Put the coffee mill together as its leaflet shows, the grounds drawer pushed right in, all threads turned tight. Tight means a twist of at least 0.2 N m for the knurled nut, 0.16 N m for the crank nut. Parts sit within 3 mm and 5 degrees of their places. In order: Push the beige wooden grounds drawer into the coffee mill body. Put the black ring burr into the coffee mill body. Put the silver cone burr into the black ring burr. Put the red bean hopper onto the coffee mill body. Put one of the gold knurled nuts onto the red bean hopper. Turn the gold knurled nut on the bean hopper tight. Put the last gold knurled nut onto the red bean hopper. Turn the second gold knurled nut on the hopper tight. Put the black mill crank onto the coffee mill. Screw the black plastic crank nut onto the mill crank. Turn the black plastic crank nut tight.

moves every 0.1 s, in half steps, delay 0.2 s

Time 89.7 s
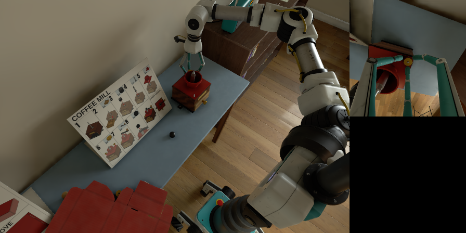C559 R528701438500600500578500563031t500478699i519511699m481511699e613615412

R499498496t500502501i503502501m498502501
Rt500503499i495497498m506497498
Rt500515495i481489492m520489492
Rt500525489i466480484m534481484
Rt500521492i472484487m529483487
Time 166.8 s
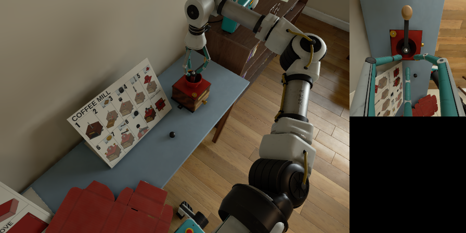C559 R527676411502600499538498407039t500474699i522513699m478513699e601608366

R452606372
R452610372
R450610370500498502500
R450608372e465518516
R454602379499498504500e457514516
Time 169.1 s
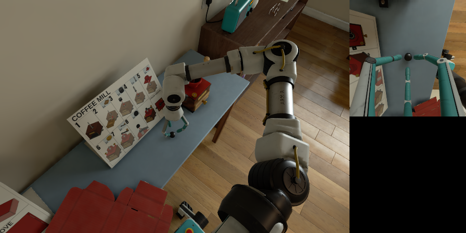C559 R507721360500600500540500408039t500474699i522513699m478513699e589619371

R500536498
R501524496500498500500t500502500i498498500m502499500
R499512498t500505500i496497500m504498500
R499506496
Rt500505500i496498500m504498500
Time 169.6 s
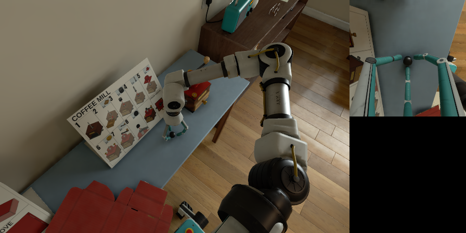C559 R507729360500600500541500409037t500475699i522512699m478513699e588622372

Rt500505500i496498500m504497500
Ri496498500
R500498498500502500500t500505500i496498500m504497500
Rt500503499i496498499m504498499
Rt500510496i487492495m514492495
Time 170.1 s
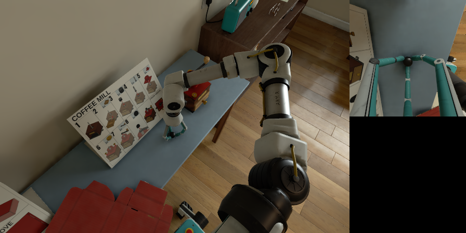C559 R507729360500600500542500409024t500482700i516509700m483510700e587622372

Rt500517493i477487490m523487490
Rt500520492i474485488m526485488
Rt500518493i475486489m526484488
Rt500517494
R502480500
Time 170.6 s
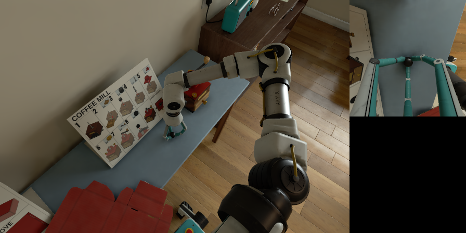C559 R507729360500600500541500409020t500485698i515508699m485510699e587622372

R504452507
R512420528
R523400555e556472481
R534390585
R542386603i474487489
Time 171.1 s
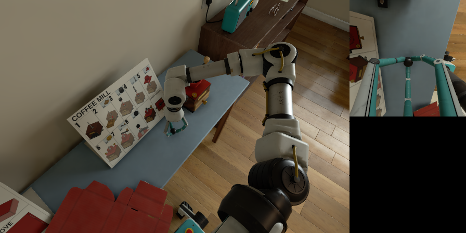C559 R508721363500600500541500409020t500485698i515508699m485510699e590620371

R546386613
R545384617
R547384617
R545384615
R546386613e506476493
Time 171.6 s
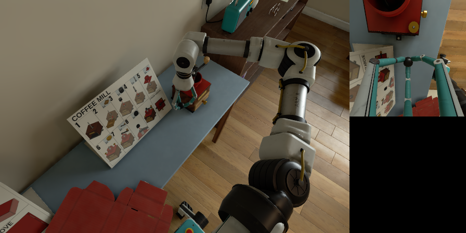C559 R517697386500600500541500409020t500485698i514508699m485510699e603616367

R544388610e495472497
R541398601e486468499
R536416587
R527448567t500516495i474488489
R521484547
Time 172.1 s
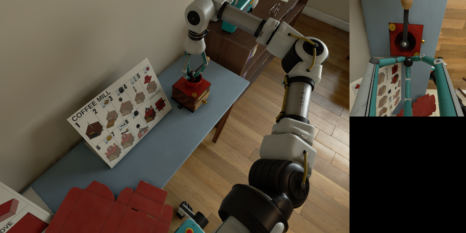C559 R526675410500600499541500409020t500485698i514508699m485510699e604611365

R513516530
R507538514
R503540503
R500526498
R499508496502500500500
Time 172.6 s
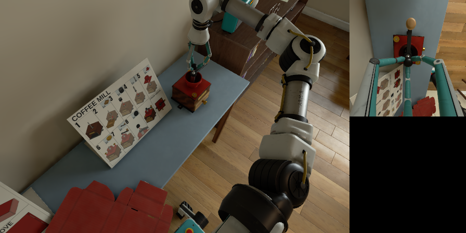C559 R530675419500600500541500409020t500485698i514509699m484509699e601610366

R499500496
hold
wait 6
R501500496498502500500
R503502497
R503506497
